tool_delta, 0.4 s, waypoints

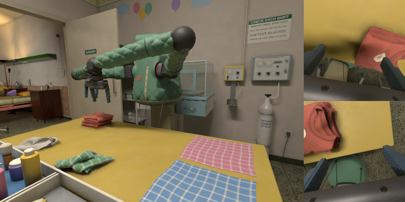R -470 140 1172, -8 99 -14, -87 0 50, 102. L -309 135 922, 6 99 14, -90 0 44, 104. Base. Camera 1143, 0 16 99, 100 2 0

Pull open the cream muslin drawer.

R510499497500494500490 L495413499499506489492 B500500500
